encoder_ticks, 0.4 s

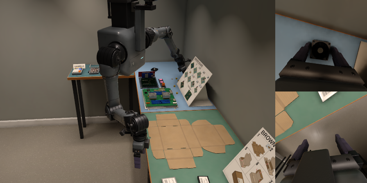R joints -3 -5 39 121 -5 -115 -48, 314 -448 97, 0 0 -100, 24 -97 0, 94. L joints 69 89 -148 57 11 18 -51, 198 855 20, 35 24 -90, 56 -83 0, 76. Torso joints 497. Base. Camera 693 -1230 897, -40 80 -45, 90 44 -1
2013,1991,2487,3422,1991,739,1501,94,2827,3059,366,2694,2170,2251,1463,76,497,0,0,2048

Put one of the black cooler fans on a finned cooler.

2014,1990,2487,3422,1991,738,1500,94,2820,3056,367,2690,2176,2252,1469,54,497,0,0,2048
